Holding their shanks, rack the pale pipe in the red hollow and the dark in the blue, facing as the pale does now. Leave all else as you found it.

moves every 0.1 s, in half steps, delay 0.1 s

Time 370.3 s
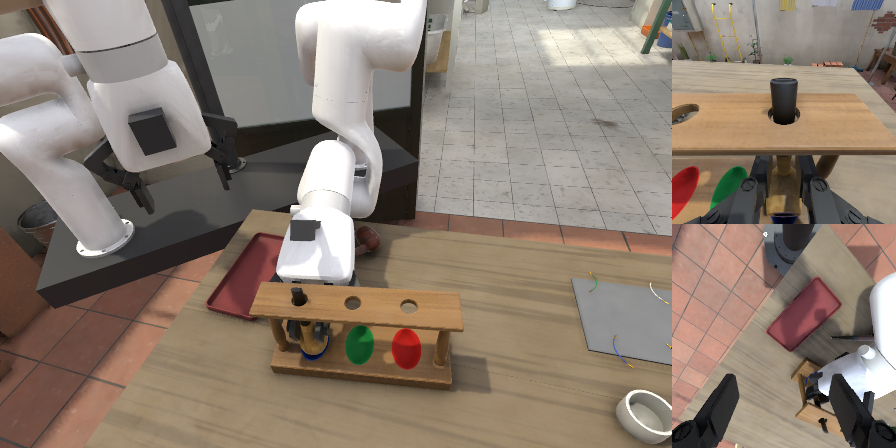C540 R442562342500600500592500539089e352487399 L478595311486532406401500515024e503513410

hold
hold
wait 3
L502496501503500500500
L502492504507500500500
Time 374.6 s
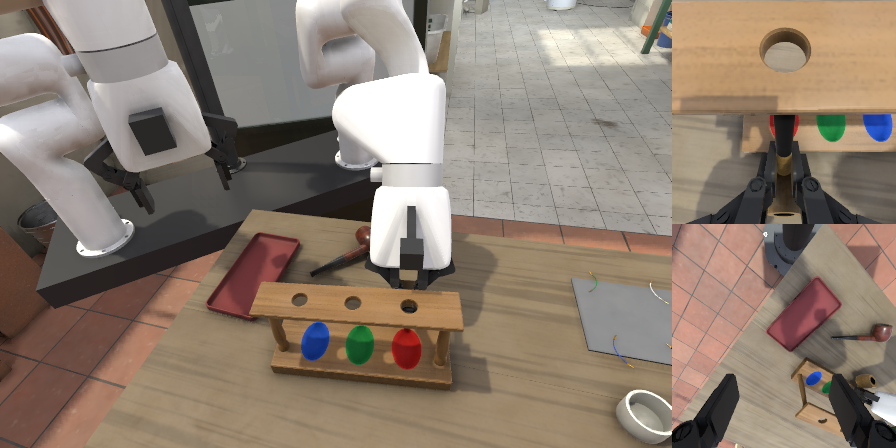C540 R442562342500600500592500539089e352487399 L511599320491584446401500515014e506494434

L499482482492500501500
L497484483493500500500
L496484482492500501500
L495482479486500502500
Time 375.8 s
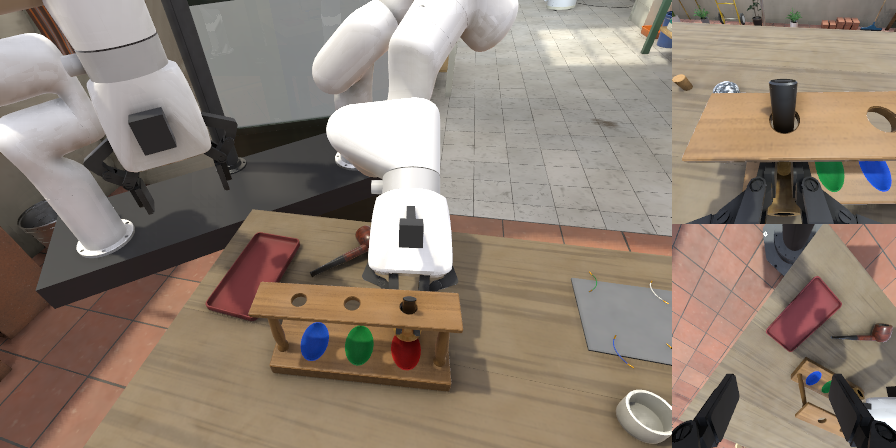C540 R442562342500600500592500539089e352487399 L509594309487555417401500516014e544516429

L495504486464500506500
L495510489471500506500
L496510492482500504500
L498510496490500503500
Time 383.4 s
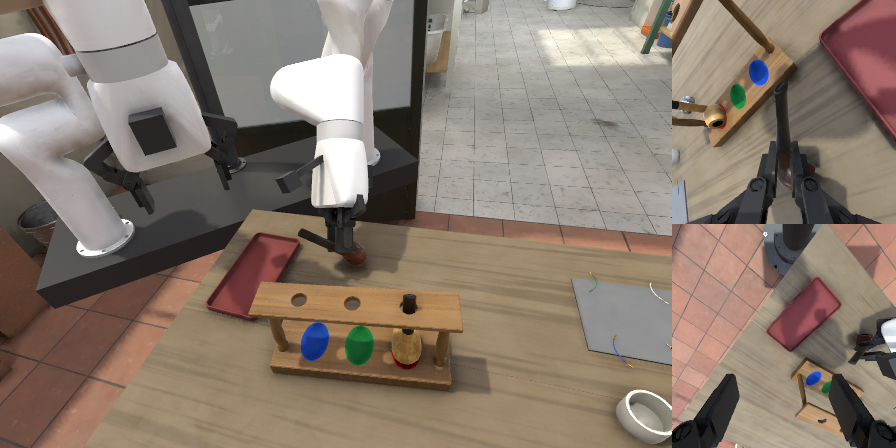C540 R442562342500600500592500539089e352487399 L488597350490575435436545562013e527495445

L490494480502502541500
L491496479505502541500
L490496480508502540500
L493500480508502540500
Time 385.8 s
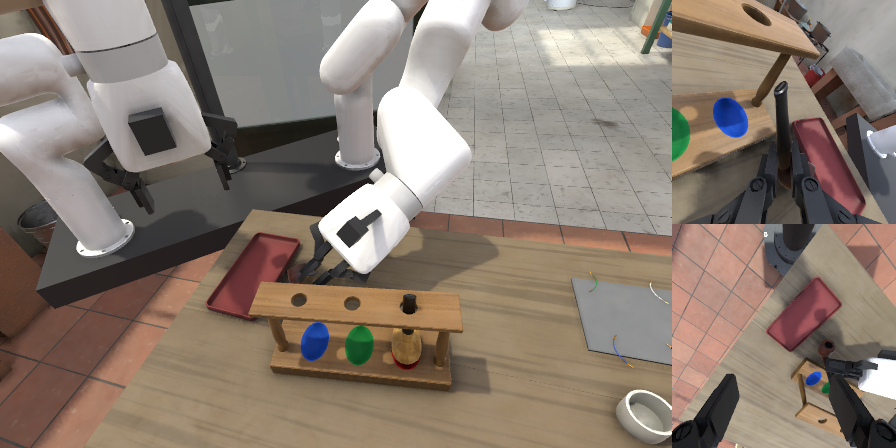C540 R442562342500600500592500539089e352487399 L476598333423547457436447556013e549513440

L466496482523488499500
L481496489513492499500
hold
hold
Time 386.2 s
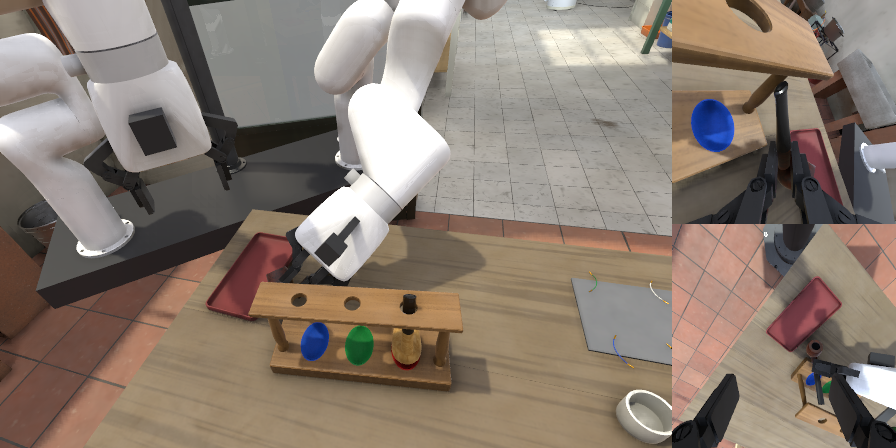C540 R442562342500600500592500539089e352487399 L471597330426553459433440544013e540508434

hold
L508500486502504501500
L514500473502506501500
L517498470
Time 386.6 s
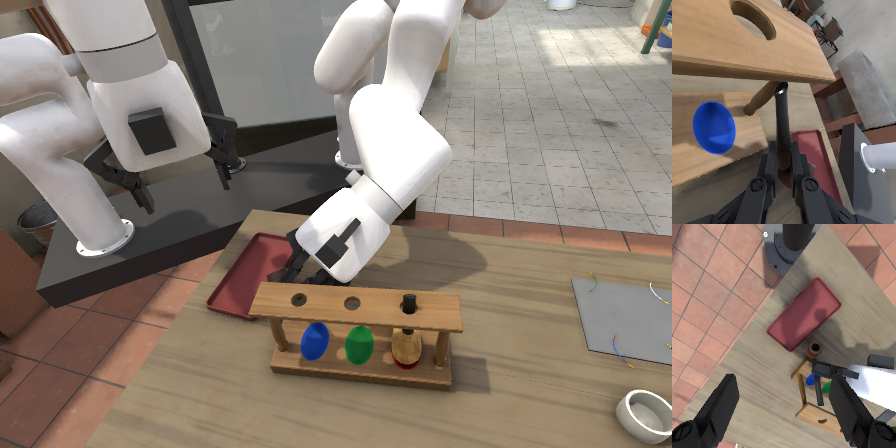C540 R442562342500600500592500539089e352487399 L471597328425553460434440545013e540508434

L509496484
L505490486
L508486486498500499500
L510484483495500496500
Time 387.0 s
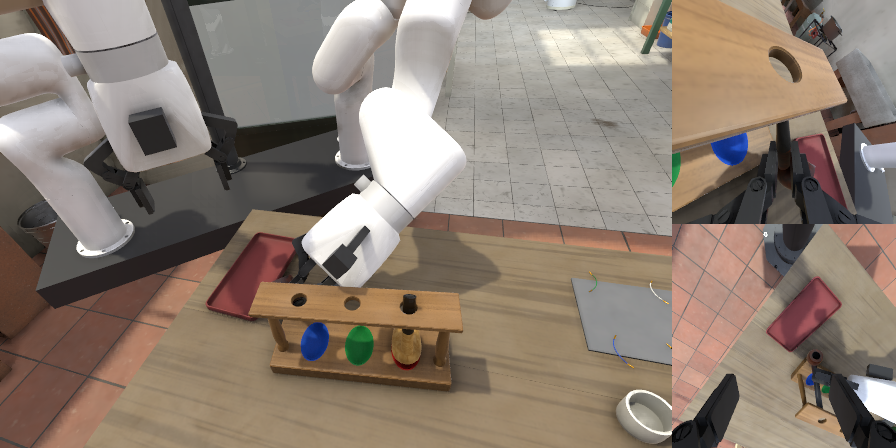C540 R442562342500600500592500539089e352487399 L473596325424553461435440546013e539509432

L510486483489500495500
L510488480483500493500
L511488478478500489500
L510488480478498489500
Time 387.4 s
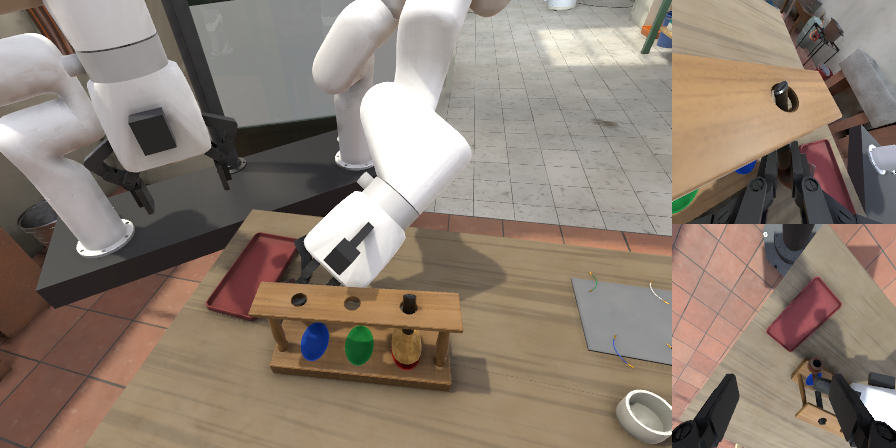C540 R442562342500600500592500539089e352487399 L475593321426552457432447551013e539509432

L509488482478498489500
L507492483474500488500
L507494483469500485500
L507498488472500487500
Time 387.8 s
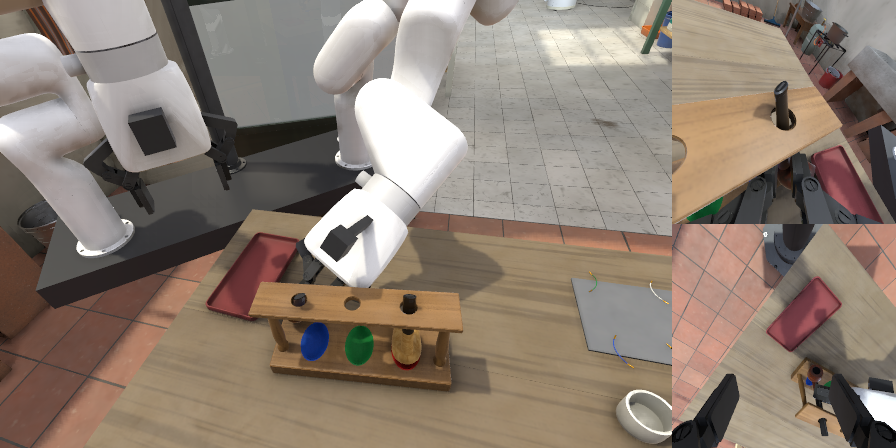C540 R442562342500600500592500539089e352487399 L477591317431551448428462558013e542511432

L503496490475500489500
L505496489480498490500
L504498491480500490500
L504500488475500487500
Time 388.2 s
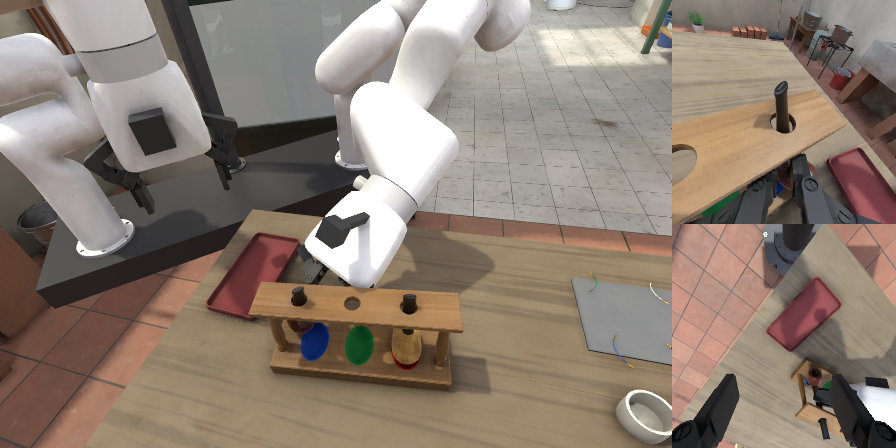C540 R442562342500600500592500539089e352487399 L478591315435547440426477563013e550519432

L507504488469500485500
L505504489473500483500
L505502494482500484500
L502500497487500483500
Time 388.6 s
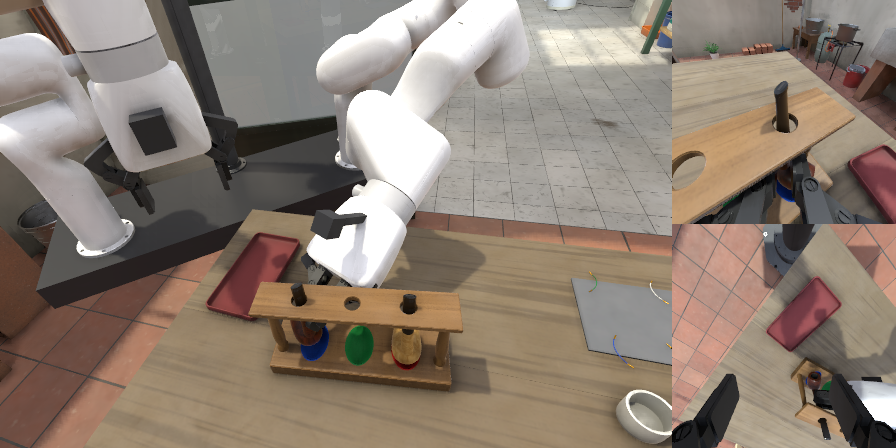C540 R442562342500600500592500539089e352487399 L480591313440542432424497565013e558532430

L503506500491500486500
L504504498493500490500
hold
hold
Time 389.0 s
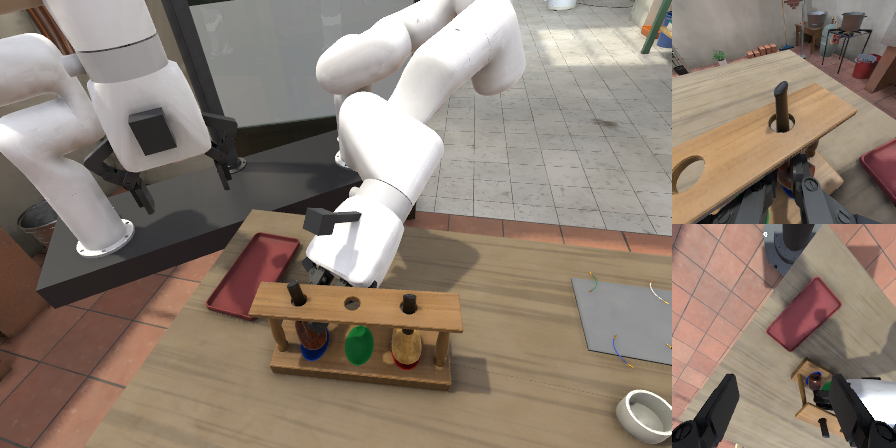C540 R442562342500600500592500539089e352487399 L480592313443543430425507565013e558535430

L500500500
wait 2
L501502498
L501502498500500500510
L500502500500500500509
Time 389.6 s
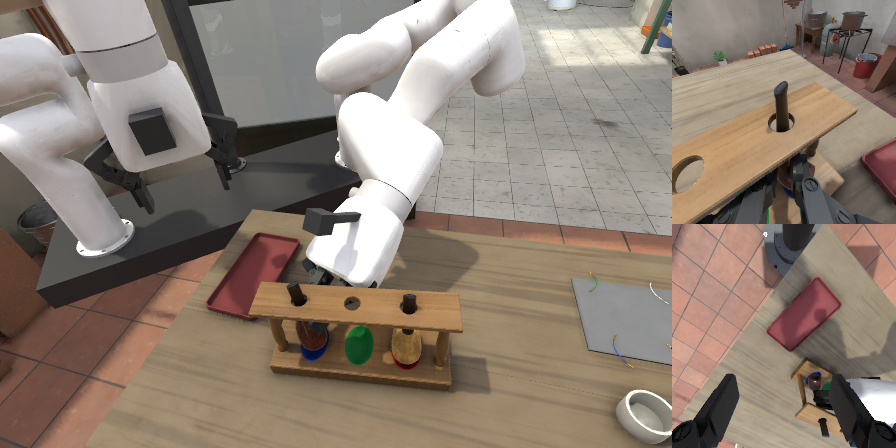C540 R442562342500600500592500539089e352487399 L480592313443543430425507565013e558535429

hold
hold
hold
hold
L497504498496488505500
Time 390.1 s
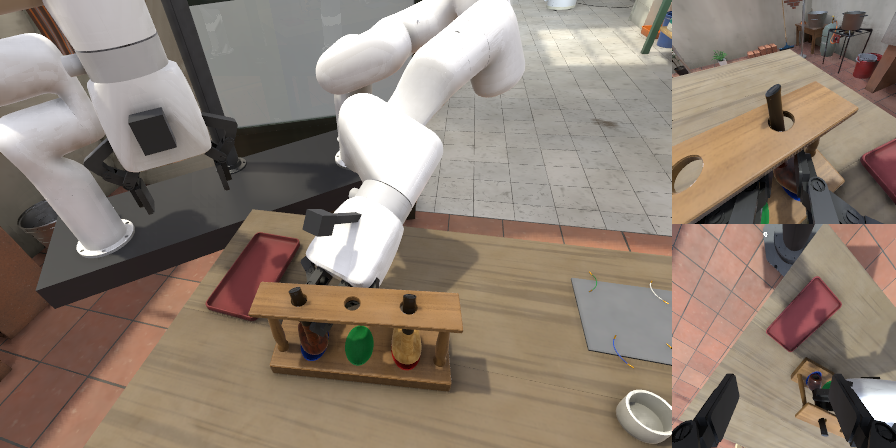C540 R442562342500600500592500539089e352487399 L480592313443543430425507565022e558535429

L498506496491476508500e527632480
L496510499489468512500e519666474
L499506494487464511500e497658473
L494506495487466511500
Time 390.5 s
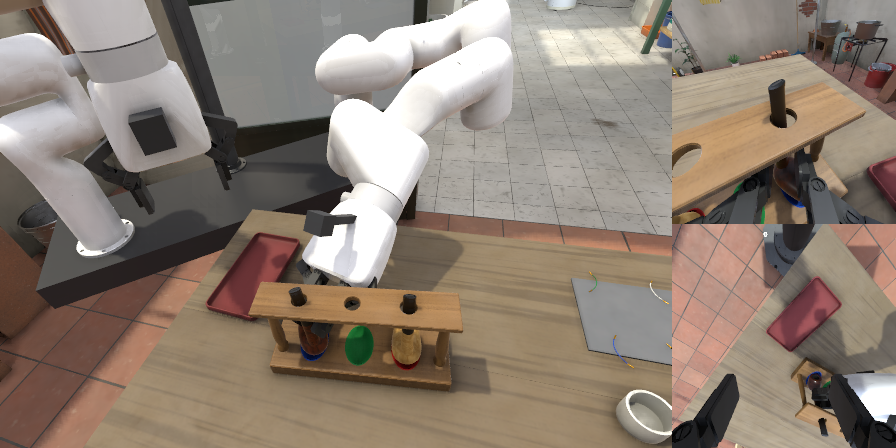C540 R442562342500600500592500539089e352487399 L480593312450537422417506555022e562554427

L499506494487466511500
L500502497490476507500
hold
hold
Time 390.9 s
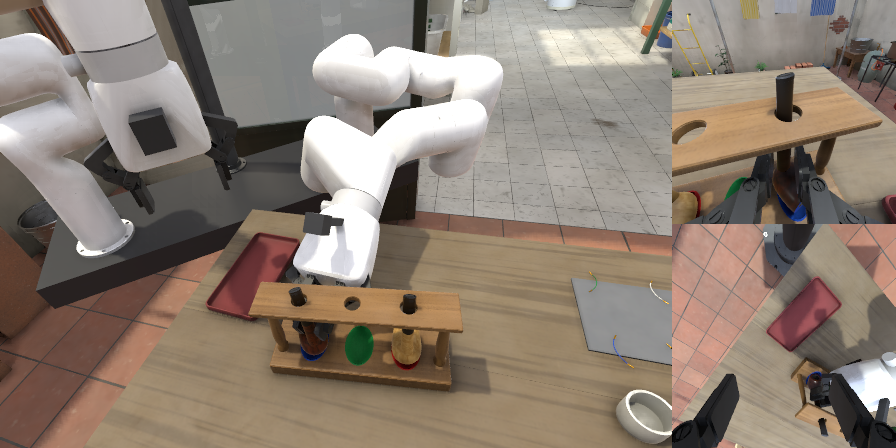C540 R442562342500600500592500539089e352487399 L479594312465529411407504538022e558575422

L498502499500500500478
hold
hold
hold
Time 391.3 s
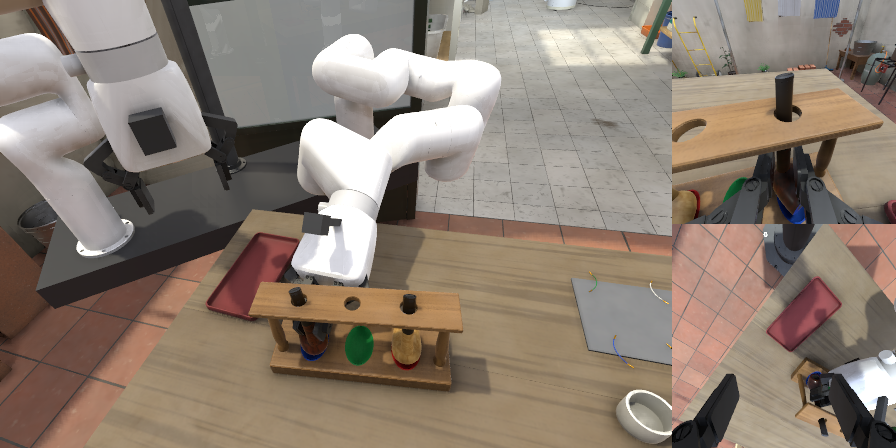C540 R442562342500600500592500539089e352487399 L479594311466528410407504536014e557576422

hold
hold
L499498502498512503500
L498496503495524504500
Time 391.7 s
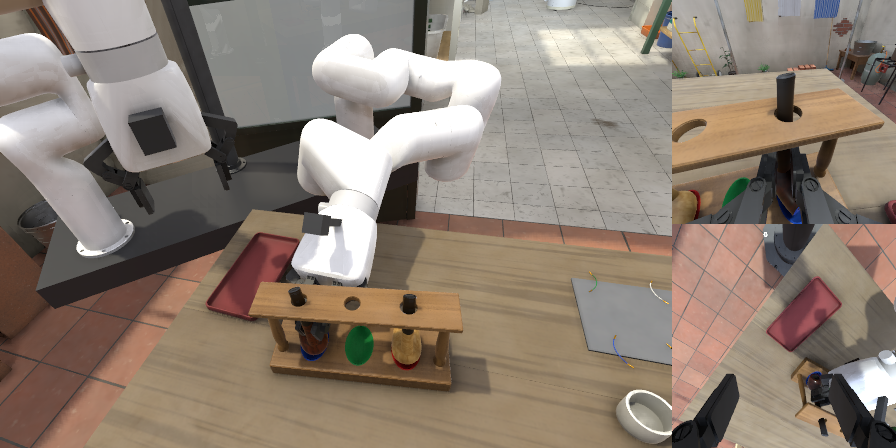C540 R442562342500600500592500539089e352487399 L479594311466528410407504537013e557576422

L500498503496534505500
L499500502499536504500
L502502501501538506500
L500504500501538506500
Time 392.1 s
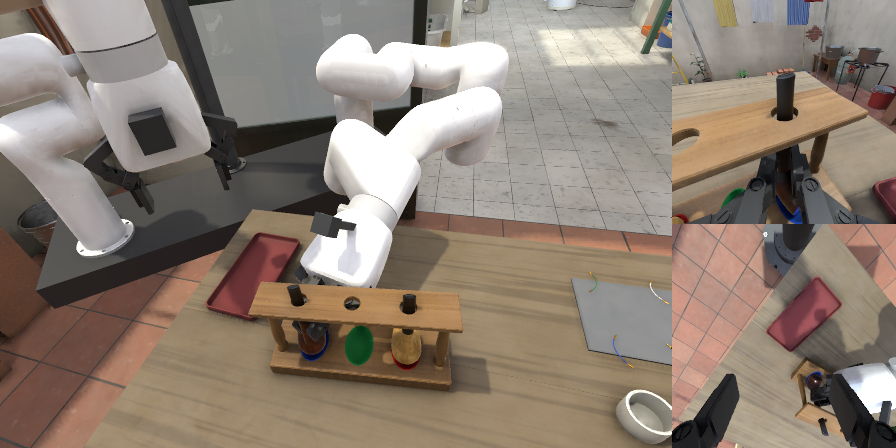C540 R442562342500600500592500539089e352487399 L479594311447525419417502555013e563569429

L502504501501536506500
L502504501500534503500
L502504501500524503500
L502504501
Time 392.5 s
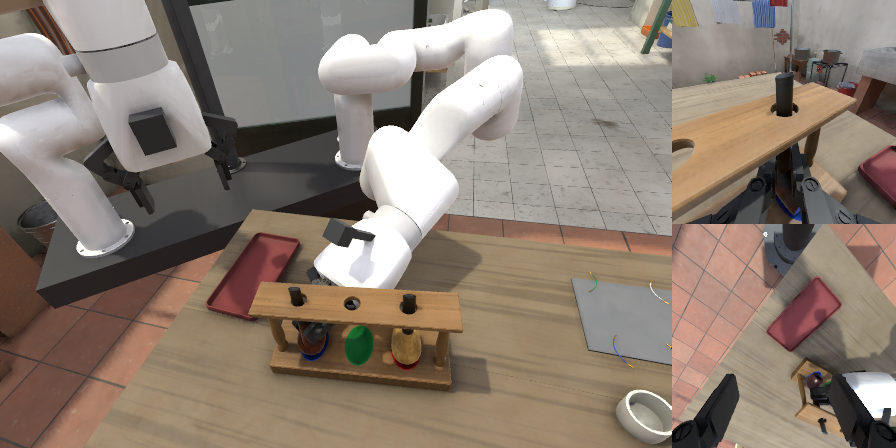C540 R442562342500600500592500539089e352487399 L479595311430524433431500573013e565556433

hold
hold
hold
L500500500500500500510
L500500500500500500508
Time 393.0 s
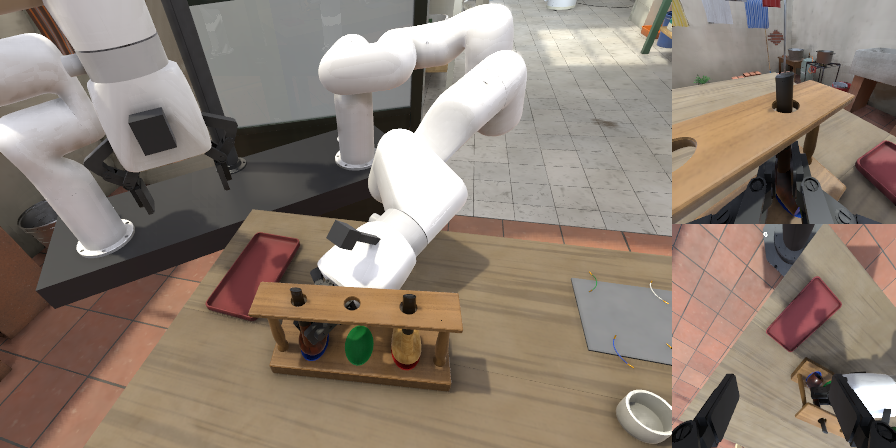C540 R442562342500600500592500539089e352487399 L479595311428523435433499574013e565554433

hold
hold
L503498502
L517494515
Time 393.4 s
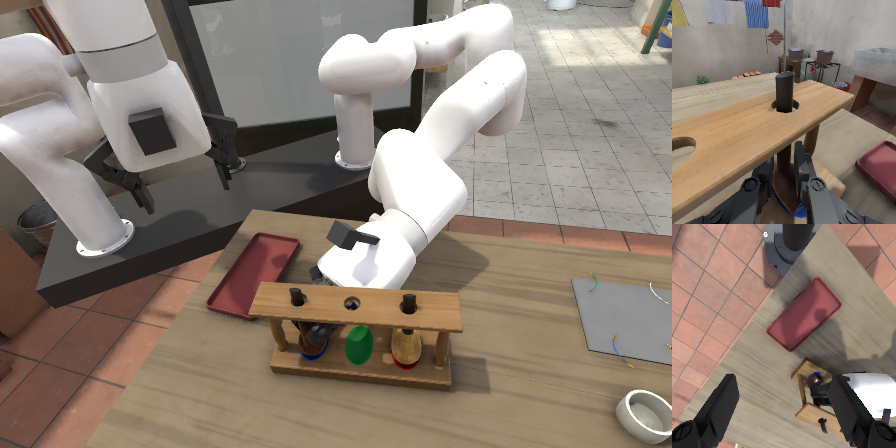C540 R442562342500600500592500539089e352487399 L479595311428523435433499574022e565554433

L533488529500500500514
L550474547
L553460559
L556444566
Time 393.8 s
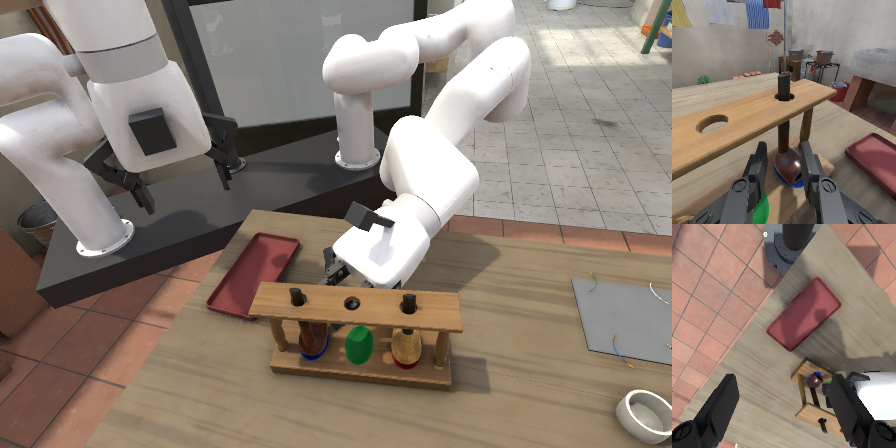C540 R442562342500600500592500539089e352487399 L486592318428523435433499574036e568551440

L550438567
L545430567e495430595
L541432562500502500527
L534440552
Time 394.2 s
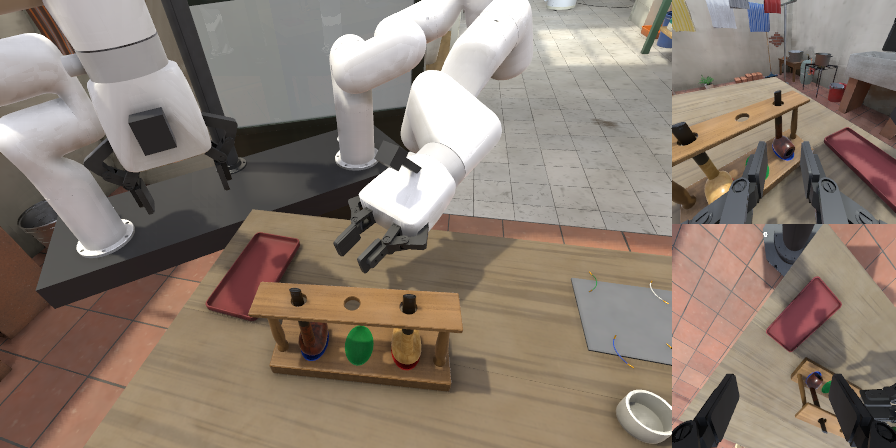C540 R442562342500600500592500539089e352487399 L496579331428523435433499574036e570540458

L526454539
L513474522
L506488509
hold
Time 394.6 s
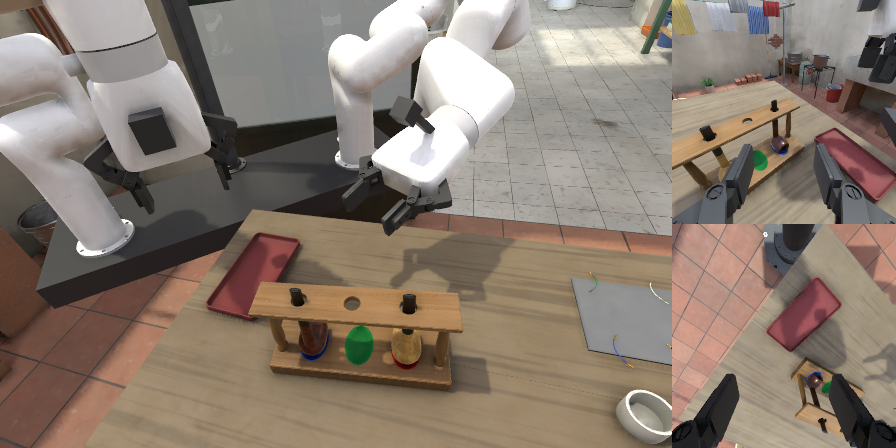C540 R442562342500600500592500539089e352487399 L500571338428523435433499574063e567531471

hold
hold
hold
hold
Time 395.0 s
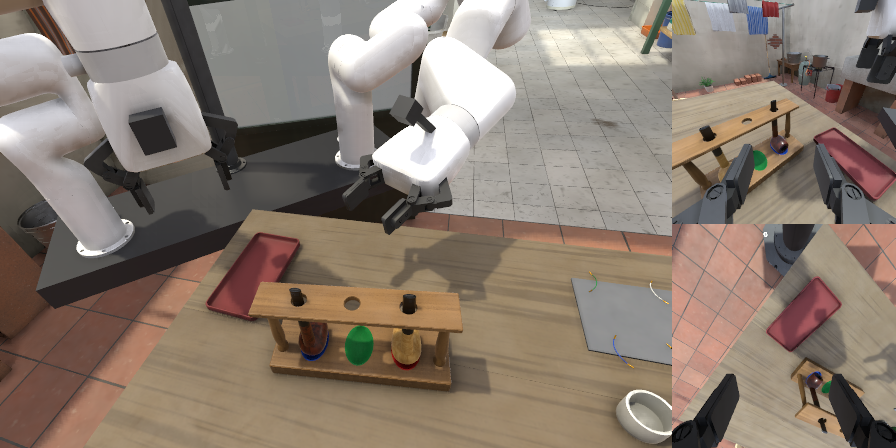C540 R442562342500600500592500539089e352487399 L500571338427523435433499575063e567531472

hold
hold
hold
hold
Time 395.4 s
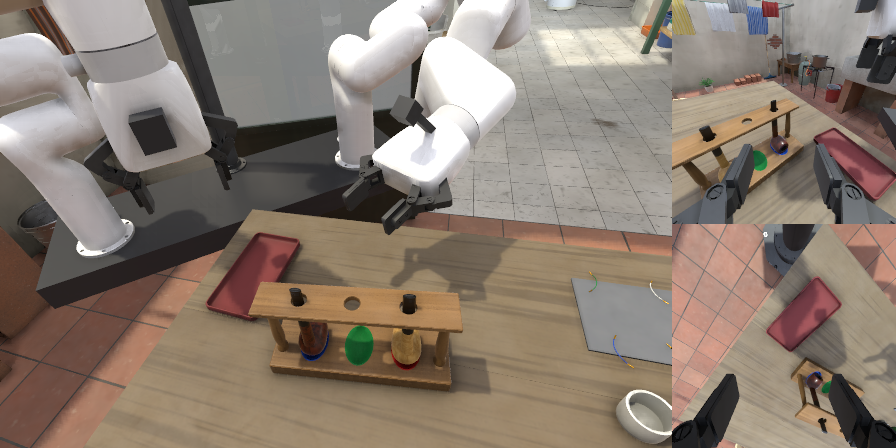C540 R442562342500600500592500539089e352487399 L500571338427523435433499575063e567531471

hold
hold
hold
hold
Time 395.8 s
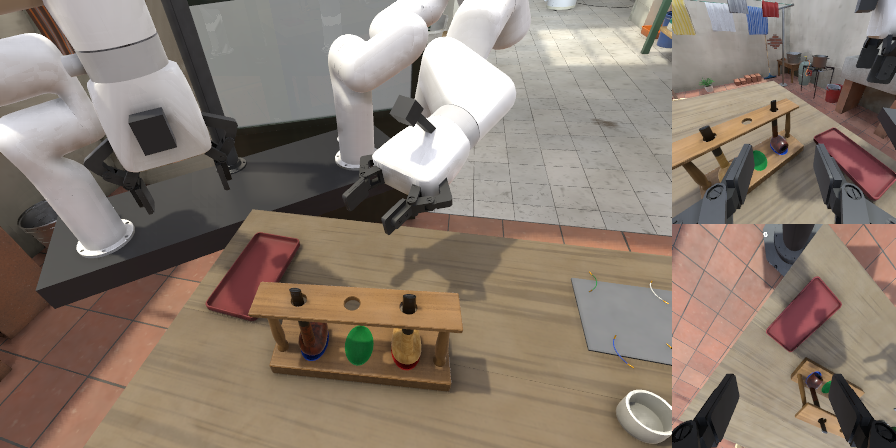C540 R442562342500600500592500539089e352487399 L500571338427523435433499575063e567531471

done
